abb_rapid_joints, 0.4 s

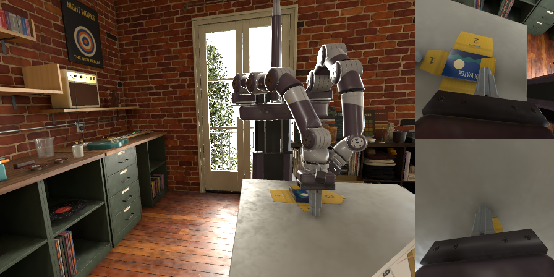R joints -18 94 -15 62 -2 34 -156, 567 -31 873, 7 0 -100, -7 -100 -1, 0. L joints -4 53 59 54 77 47 21, 402 3 898, -7 -71 -70, -100 6 3, 0. Torso joints 884. Base. Camera 1190 -309 1211, -98 -7 -16, -7 100 -4
T_ROB_R: MoveAbsJ [-17.8,94.4,-14.6,62.4,-2.4,33.6,-156.0], vmax, fine, tool0;
T_ROB_R: g_MoveTo 0.0;
T_ROB_L: MoveAbsJ [-4.3,53.4,59.0,54.3,76.6,47.5,20.5], vmax, fine, tool0;
T_ROB_L: g_MoveTo 0.0;
Set_torso [883.9];
Set_base [0.0,0.0,0.0];

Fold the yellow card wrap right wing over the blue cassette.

T_ROB_R: MoveAbsJ [-18.0,93.3,-14.0,64.7,-2.6,31.8,-155.6], vmax, fine, tool0;
T_ROB_R: g_MoveTo 0.1;
T_ROB_L: MoveAbsJ [-4.7,54.0,59.0,53.9,76.6,46.9,20.3], vmax, fine, tool0;
Set_torso [883.1];
